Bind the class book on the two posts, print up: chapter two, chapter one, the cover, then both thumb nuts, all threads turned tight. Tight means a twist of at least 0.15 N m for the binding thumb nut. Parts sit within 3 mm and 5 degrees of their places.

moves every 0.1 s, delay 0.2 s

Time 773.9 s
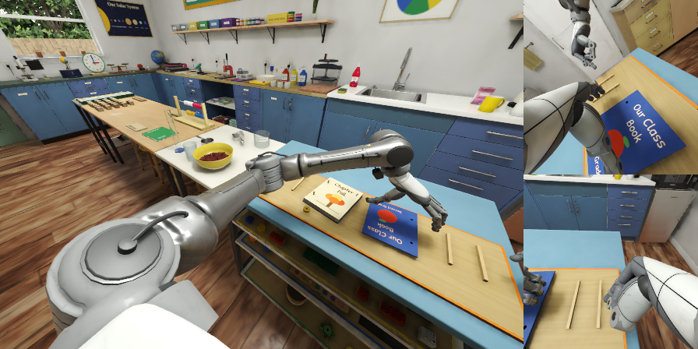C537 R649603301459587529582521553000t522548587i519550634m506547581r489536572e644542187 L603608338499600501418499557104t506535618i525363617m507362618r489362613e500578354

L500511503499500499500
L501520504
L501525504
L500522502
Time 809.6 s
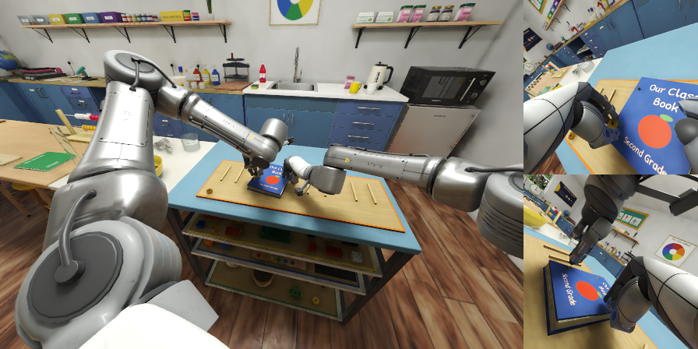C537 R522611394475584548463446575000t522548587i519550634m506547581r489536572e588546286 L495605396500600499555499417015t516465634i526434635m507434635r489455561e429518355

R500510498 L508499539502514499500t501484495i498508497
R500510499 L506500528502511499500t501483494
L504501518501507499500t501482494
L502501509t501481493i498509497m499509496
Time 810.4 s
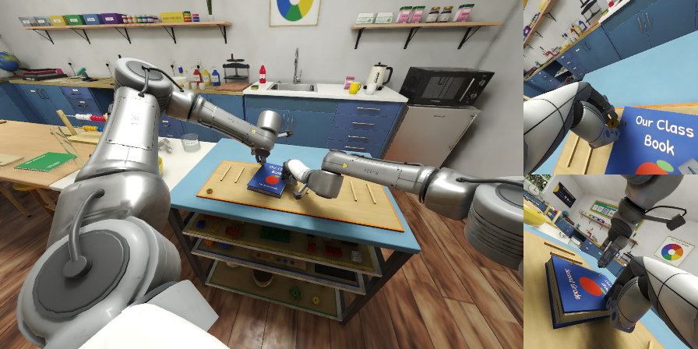C536 R522613394475583550463445575000t522548587i518552635m506547581r489536572e588550286 L499605415500600500535500406015t516465634i525434635m506434635r489453560e430522358

Lt501476491
L500500500t501476491
L500500501t501477492
Lt501478492m499511495
Lt501478492i498511496
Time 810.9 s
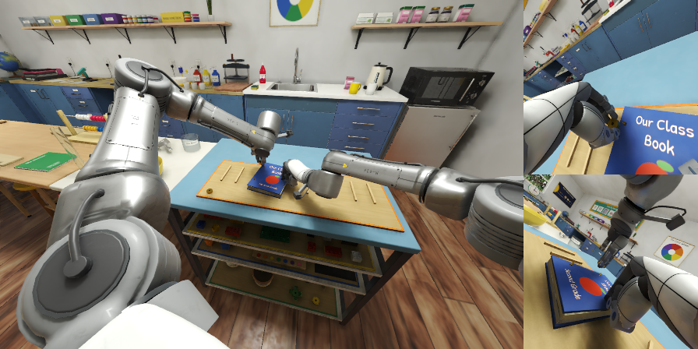C536 R522613394475583550463445575000t522548587i518552635m506547581r489536572e588550286 L498605416500600500535500406015t516465634i525433635m507434635r489453560e430522358

Lt501479492
Lt501479493
L501500501t501479493
L503501502t501479492
L506503504t501478492
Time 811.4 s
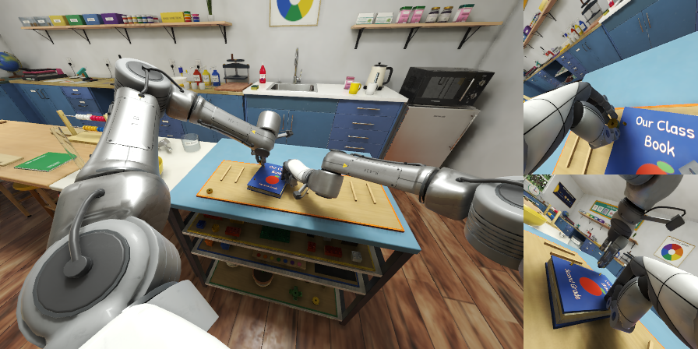C536 R522613394475583549463445575000t522548587i518552635m506547581r489536572e588550286 L499605416500600500535500406015t516465634i525433635m507434635r489453560e431522358

L508504505t501478492e512500504
L507505504t501477492
L504505502t501477491i499512496
L502504501t501477491
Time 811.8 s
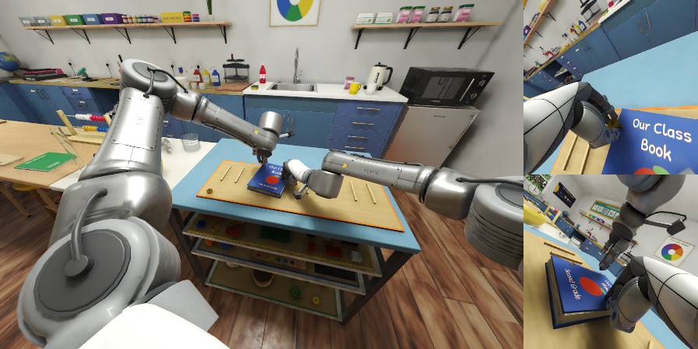C536 R522613394475583549463445575000t522548587i518552635m506547581r489536572e588550286 L501607418500600500535500406015t516465634i525434635m507434635r489453560e434522359

Lt500477492
Lt500478492
L500500499t500478492
Lt500478492i497511496
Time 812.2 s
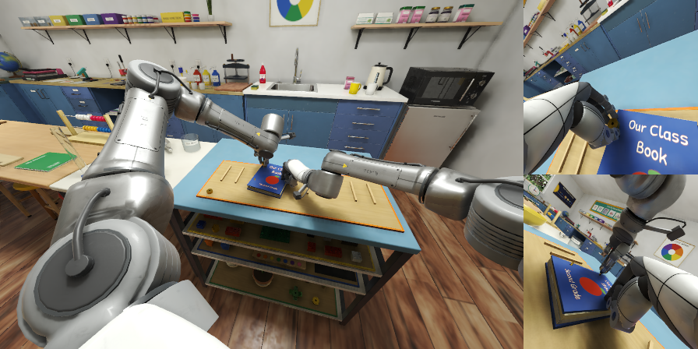C536 R522613394475583549463445575000t522548587i518552635m506547581r489536572e588550286 L502608418500600500535500406015t516465634i526434635m507434635r489453560e435523359

Lt500479493
Lt500479493i498510497
L499501499t500479493
L499502499t500479493
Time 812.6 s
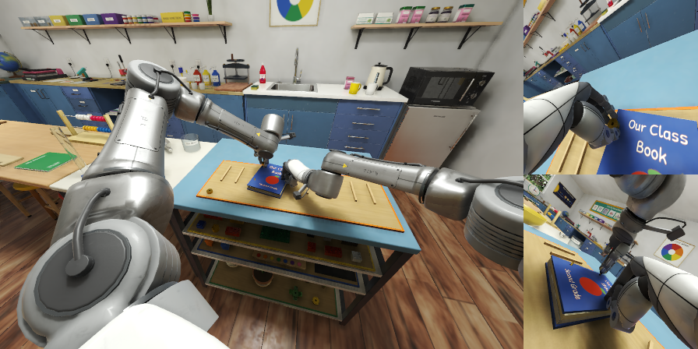C536 R522613394475583549463445575000t522548587i518552635m506547581r489536572e588550286 L502609418500600500535500406015t516465634i525434635m507434635r489453560e435523359

L500503500t500479493m500510496
L501503500t500480493
L500504500t500480493
L500503500t499481494
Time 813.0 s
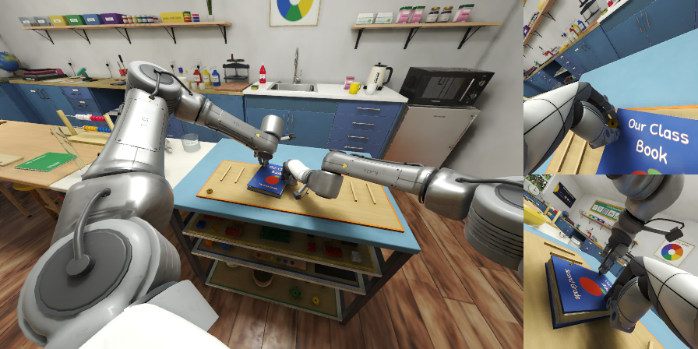C536 R522613394475583549463445575000t522548587i518552635m506547581r489536572e588550286 L502610418500600500535500406016t516465634i526434635m507434635r489453560e435524360

L500502500t499481494m499510496
Lt499481494
L500500499t499481493i498509497m499509496
Lt499481493
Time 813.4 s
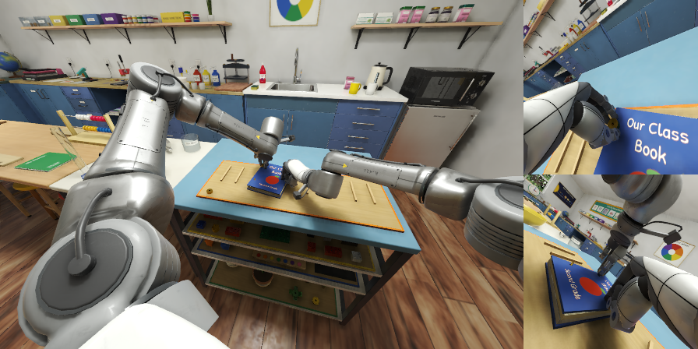C536 R522613394475583549463445575000t522548587i518552635m506547581r489536572e588550286 L502611418500600500535500406016t516466634i526434635m507434635r489453560e435524360

Lt499482494
L500500499500504500500t499480493i498510497m500510496
L500499499500512500500t500479492i498511496
L500499500500524500500t499478492
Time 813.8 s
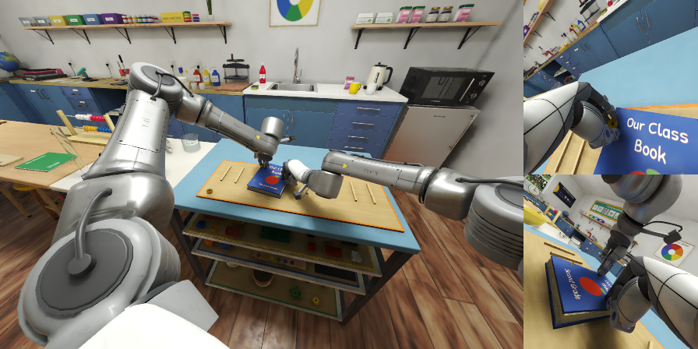C536 R522613394475583549463445575000t522548587i518552635m506547581r489536572e588550286 L501611418500600500533500406016t516465634i525433635m506434635r489453560e434524360

L499500500499539500500t499479492e471501490
L499500500499549500500t499478492m500511495
L499499499500552499500t499478492
L499499500500548499500t499478492
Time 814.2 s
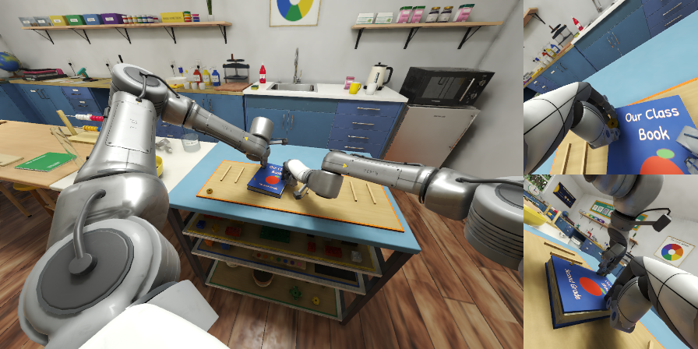C536 R522613394475583550463445575000t522548587i518552635m506547581r489536572e588550286 L501611418499600500493500400015t516465634i525433635m507434635r489453560e427524357

L499499500500540499500t499478492e492494494
L500499500500534499500t499478492i498512496
L500499500500531499500t499478492
L499499501500529500500t499478492e507499503
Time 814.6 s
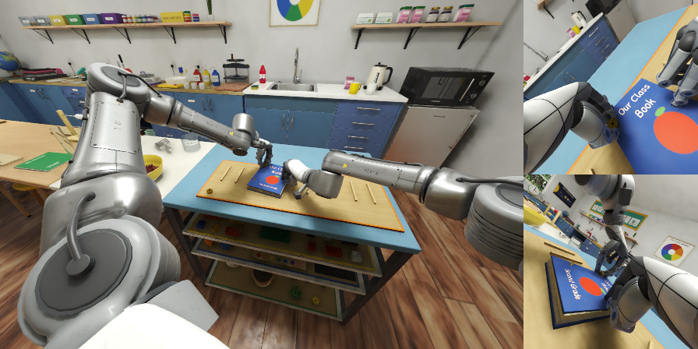C536 R522613394475583549463445575000t522548587i518552635m506547581r489536572e588550286 L501611418499600500430499428015t516465634i525433635m507434635r489453560e418523353

L500499500500528500500t499478492e502514506
L500500500500528500500t499478492e500524508
L500499500500533500500t499478492e502533511
L500499500500540501500t499478492
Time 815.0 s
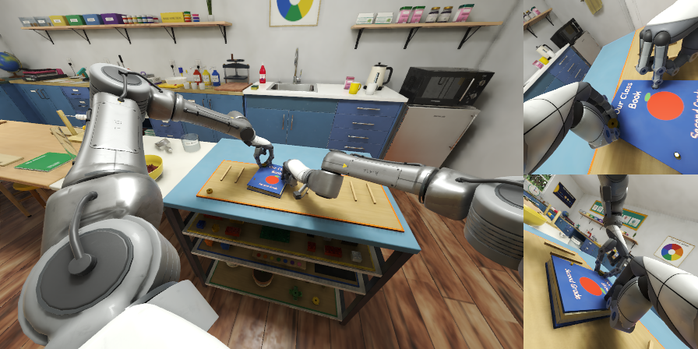C536 R522613394475583550463445575000t522548587i518553635m506547581r489536572e588550286 L501611418500600500407500463015t516465634i525433635m507434635r489453560e419526354

L500499500499546500500t499478492i499512496
L501499500499550500500t499478492
L501499500499552500500t499478492
L501499500499552501500t499479492i498511496e562523519
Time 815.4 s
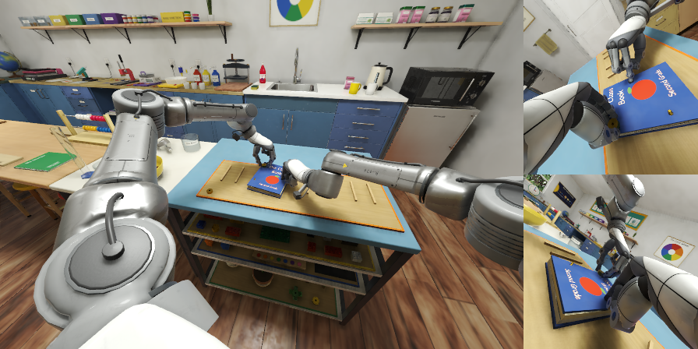C537 R522613394475583550463445575000t522548587i518552635m506547581r489536572e589550286 L501611418500600501403500525015t516465634i526434635m507434635r489453560e427539361

L500499499500552501500t498479493
L500499499500552502500t498479493m499510496e573516510
L500500499500549502500t498479493i498510497
L500499499500541502500t498480493e564510501
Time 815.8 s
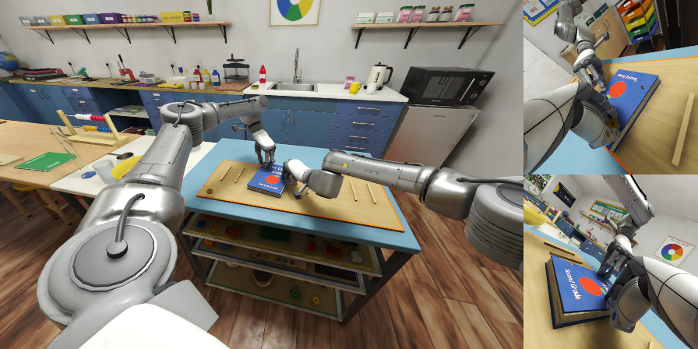C537 R522613394475583550463445575000t522548587i518552635m506547581r489536572e588550286 L502611418502600501447500585015t516465634i526434635m507434635r489453560e451547367

L500499499500535502500t498480493
L500500498500533503500t498481494m500509496e553500495
L500500498500532503500t498482494e550493491
L500498499501532502500t498482494i498509497e538491492
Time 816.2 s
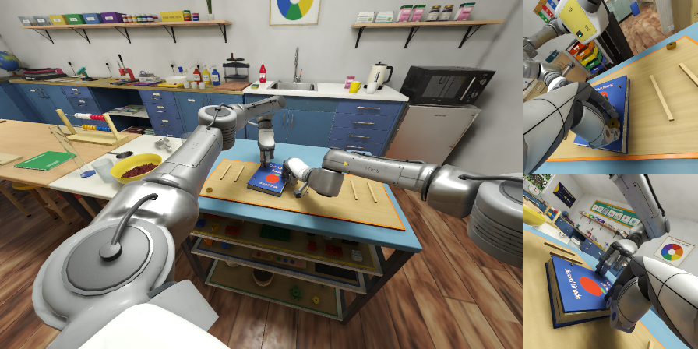C537 R522612394475583549463445575000t522548587i518553635m506547581r489536572e588549286 L502610418502600499499501600015t516465634i526434635m507434635r489453560e472548366

L500498499501532501500t498482494
L500499499501522502500t498482494
L499499498501509502500t498482493
Lt498481493i498510496
